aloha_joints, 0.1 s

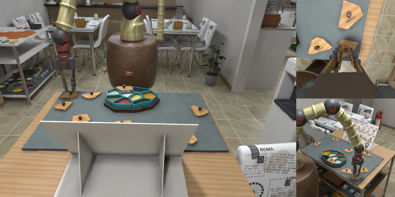R joints 34 23 40 92 0 25 -45, 465 -291 67, 0 0 -100, 20 -98 0, 24. Torso joints 301. Base. Camera 1496 195 599, -87 -4 -48, -7 100 3
[0.591, 0.404, 0.694, 1.604, 0.001, 0.439, -0.790, 0.18, 0.301, 0.000, 0.000, 0.000]

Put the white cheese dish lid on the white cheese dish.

[0.594, 0.421, 0.698, 1.593, 0.001, 0.428, -0.793, 0.18, 0.301, 0.000, 0.000, 0.000]
